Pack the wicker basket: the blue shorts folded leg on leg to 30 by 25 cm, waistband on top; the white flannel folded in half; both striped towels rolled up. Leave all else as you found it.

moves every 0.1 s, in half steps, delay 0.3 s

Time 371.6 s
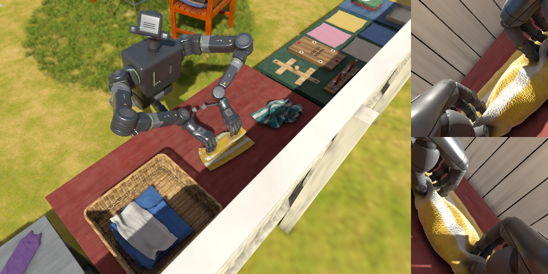C552 R511788451525594477587468463005t517536624i522556626m504557626r487550623l472549610e421714430 L541788476525594476460532586009t517465624i525441626m503442626r487447623l473448609e556716569

R506462497522500525500e501456516 L505462495524500524500e480440489
R507466495524500524500e502472510 L505468495524500524500e477448486
R507472495524500524500e508484509 L507472493524500524500e478458479
R507478493524500524500e514486510 L509476490522500525500i495519492
R507482495522500523500e515492508 L507482491522500523500t503462481
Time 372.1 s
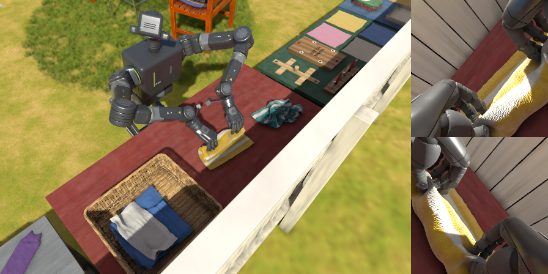C552 R512783451509599490591488460005t517536624i522556626m505556626r487549623l472549610e421703433 L541783476510599491456512589008t517466625i525442625m503443626r487448622l473448609e553705569

R507486495519500517500t503537481i497477490e515498506 L505486495517500519500
R504490497514500512500 L502490498513500514500m501513495r501502499
R500496500507500507500 L498496500507500507500l500501500
Rt503538481i497477489m500488494 Lt503460481
Lm502513494r500502500
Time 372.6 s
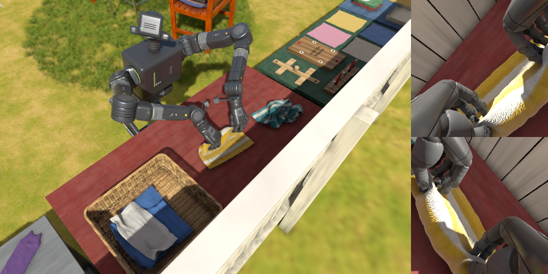C552 R513778450491599509591512460005t517536624i522555626m505555626r487549622l472549610e423700435 L543778474491599509456488589008t517467625i526444625m503444625r487449622l473448609e550699565

Lt503459480
Li493517493l500501500
hold
R500496500 L500496502500500502500i496519492
R502490498500500502500 L502490500i502522491
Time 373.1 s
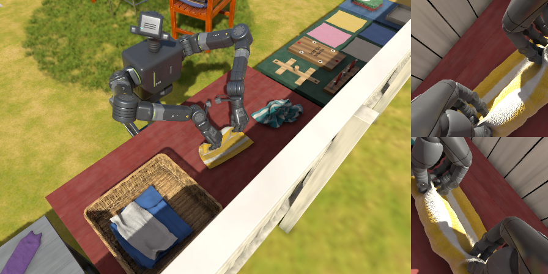C552 R513777449488599512591516461004t517535625i522554626m504555626r487548622l472549610e424700435 L542777474488599512457484589008t517468625i526445625m503445626r487450622l472449609e550700564

R503480495502500502500 L504478497502500502500i504522491
R507466495503500504500 L505466495502500502500m502513494r500502500
R511456490505500503500 L505456495505500503500
R512450490503500506500 L505452495505500505500
R512450488505500503500 L507448493505500505500r500501499e490486491
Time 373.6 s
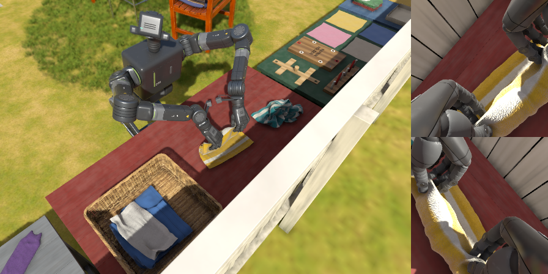C552 R514775449487598513590517461004t517535625i522554626m504555626r487548622l472549610e424700435 L543775474487598513457483589007t517467625i520443626m503446626r487451622l472450609e550700564

R511448490505500503500 L507448493505500505500
R509448490505500503500 L505448495
R507446493503500504500e510484511 L503448495503500504500t504459480
R507448495 L504448497
R505448495500500502500 L506446497502498502500
